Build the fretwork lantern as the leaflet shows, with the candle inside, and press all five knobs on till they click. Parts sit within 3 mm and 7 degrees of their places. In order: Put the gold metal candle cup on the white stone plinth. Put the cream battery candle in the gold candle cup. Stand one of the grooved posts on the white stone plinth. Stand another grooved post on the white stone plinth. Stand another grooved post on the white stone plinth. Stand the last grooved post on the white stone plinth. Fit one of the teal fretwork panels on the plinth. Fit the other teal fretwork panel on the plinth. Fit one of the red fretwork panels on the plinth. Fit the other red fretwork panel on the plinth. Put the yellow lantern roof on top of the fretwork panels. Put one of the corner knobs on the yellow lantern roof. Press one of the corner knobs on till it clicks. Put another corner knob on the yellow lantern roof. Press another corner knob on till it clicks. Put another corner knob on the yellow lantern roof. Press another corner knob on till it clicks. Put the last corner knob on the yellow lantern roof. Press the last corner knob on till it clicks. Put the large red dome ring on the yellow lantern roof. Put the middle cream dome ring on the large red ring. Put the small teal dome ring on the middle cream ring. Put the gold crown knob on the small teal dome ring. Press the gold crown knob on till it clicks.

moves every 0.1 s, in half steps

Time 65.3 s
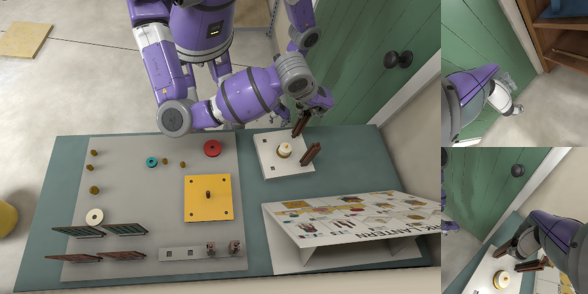C562 R565651356501600499598500520007t516531624i516560625m506545562r490544556e476636341 L579777431492600502403492524040t515481624i521426625m504426625r488425622e580658453

R498506500
R500506500
R500506500
R500506500
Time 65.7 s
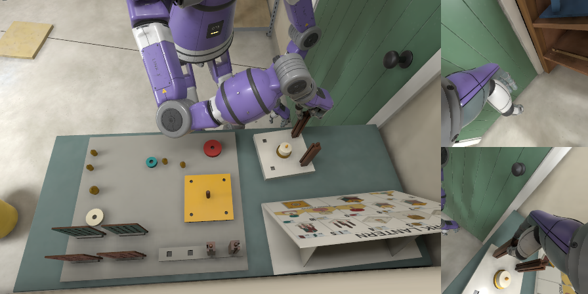C562 R565652356500600499598500520007t516531624i516560625m506545562r490544556e476636341 L579777431492600502403492524040t515481624i521426625m504426625r488425622e580658453

R500508500
R500510500
R500512500
R500510500
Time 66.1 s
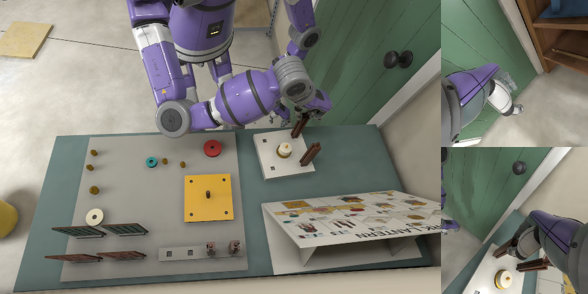C562 R565654356500600499598500520007t516531624i516560625m506545562r490544556e475637341 L579777431492600502403492524040t515481624i521426625m504426625r488425622e580658453

R500506500
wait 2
Rt501507498i501493498
Rt500501500i500499500
Rt500499500i500501500
Rt500499500i500501500
Rt500498500i500502500
Rt500498500i500502500
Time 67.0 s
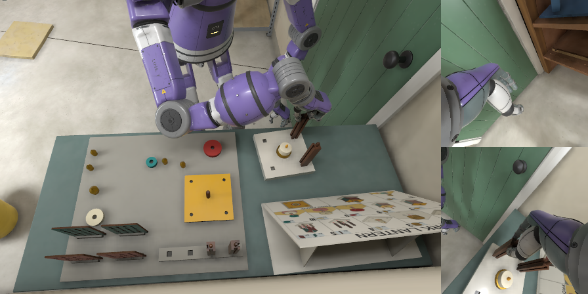C562 R565655356500600499598500520011t516528624i516562626m506545562r490544556e475638342 L579777431492600502403492524040t515481624i521426625m504426625r488425622e580658453

Rt500494500i500508500m500499503r500499503
Rt500496500m500500504r500497506
Ri499505500m500499504r500497507
Rm500498508r500498506
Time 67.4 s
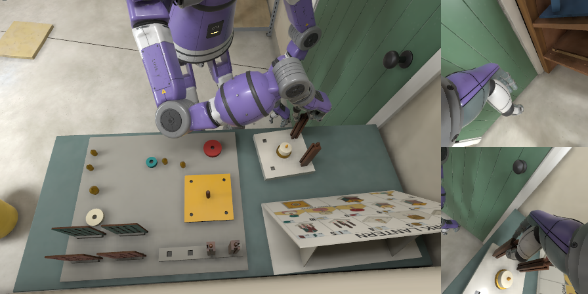C562 R565655356500600499598500520019t516524624i515570626m506545566r490541561e475638342 L579777431492600502403492524040t515481624i521426625m504426625r488425622e580658453

R500490500m500499508r500500504
R500464500t499500500
R497446493500504500500
R490448471500516500500r500500501
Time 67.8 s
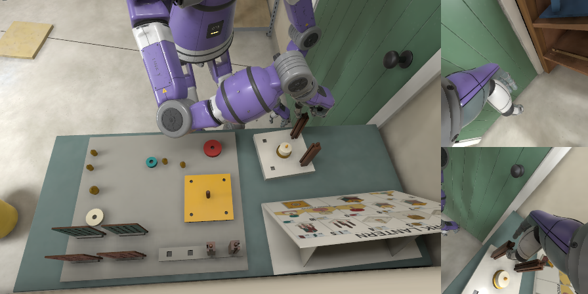C562 R565649356501600499598500519019t515523624i515570626m506544574r490541565e477635340 L579776431492600502403492524040t515481624i521426625m504426625r488425622e580658453

R484462448500528500500
R477480433500534500500
R471490426500538500500
R469496423500540500500
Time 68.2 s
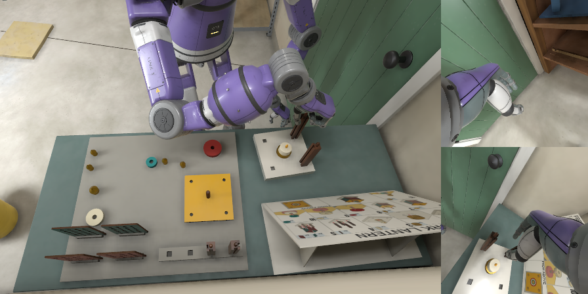C562 R560643343500600499600500496019t515523624i515570626m506544574r490540566e472632337 L579777431492600502403492524040t515481624i521426625m504426625r488425622e580658453

R467498423500540500500
R467498425500540500500
R465498423500540500500
R463498424500540500500
